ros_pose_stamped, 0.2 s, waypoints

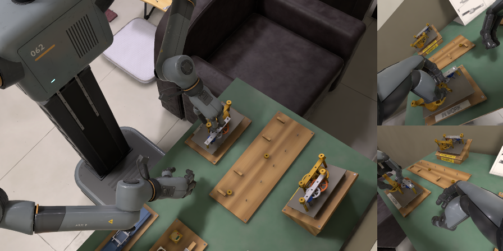R 440 20 63, -39 55 -74, 90 41 -16, 30, tips 17 23 123, 26 70 125, 6 70 125, -15 71 121. L 408 198 92, 4 0 -100, -100 -6 -4, 18, tips 17 -31 123, 25 -66 124, 6 -65 124, -13 -40 66. Base. Camera 793 -230 1158, -35 32 -88, 75 66 -7
right_pose: {position: {x: 0.4398, y: 0.0198, z: 0.0630}, orientation: {x: -0.526, y: -0.769, z: -0.126, w: 0.340}}
right_gripper: {position: 0.0300}
right_thumb: {thumb_x: 0.0171, thumb_y: 0.0235, thumb_z: 0.1235}
right_index: {index_x: 0.0256, index_y: 0.0698, index_z: 0.1247}
right_middle: {middle_x: 0.0056, middle_y: 0.0701, middle_z: 0.1245}
right_ring: {ring_x: -0.0147, ring_y: 0.0706, ring_z: 0.1212}
left_pose: {position: {x: 0.4083, y: 0.1980, z: 0.0924}, orientation: {x: -0.729, y: 0.684, z: -0.014, w: 0.013}}
left_gripper: {position: 0.0177}
left_thumb: {thumb_x: 0.0169, thumb_y: -0.0312, thumb_z: 0.1225}
left_index: {index_x: 0.0252, index_y: -0.0656, index_z: 0.1238}
left_middle: {middle_x: 0.0056, middle_y: -0.0651, middle_z: 0.1236}
left_ring: {ring_x: -0.0131, ring_y: -0.0404, ring_z: 0.0662}
base: {forward: 0.0000, left: 0.0000, turn_left: 0.000}

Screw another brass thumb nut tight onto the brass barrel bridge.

right_pose: {position: {x: 0.4401, y: 0.0198, z: 0.0633}, orientation: {x: -0.530, y: -0.770, z: -0.124, w: 0.334}}
right_gripper: {position: 0.0302}
right_thumb: {thumb_x: 0.0171, thumb_y: 0.0232, thumb_z: 0.1235}
right_index: {index_x: 0.0255, index_y: 0.0693, index_z: 0.1249}
right_middle: {middle_x: 0.0056, middle_y: 0.0696, middle_z: 0.1246}
right_ring: {ring_x: -0.0150, ring_y: 0.0701, ring_z: 0.1212}
left_pose: {position: {x: 0.4085, y: 0.1959, z: 0.0895}, orientation: {x: -0.773, y: 0.634, z: -0.010, w: 0.016}}
left_gripper: {position: 0.0000}
left_thumb: {thumb_x: 0.0203, thumb_y: -0.0593, thumb_z: 0.1104}
left_index: {index_x: 0.0242, index_y: -0.0505, index_z: 0.1191}
left_middle: {middle_x: 0.0056, middle_y: -0.0508, middle_z: 0.1176}
left_ring: {ring_x: -0.0131, ring_y: -0.0400, ring_z: 0.0638}
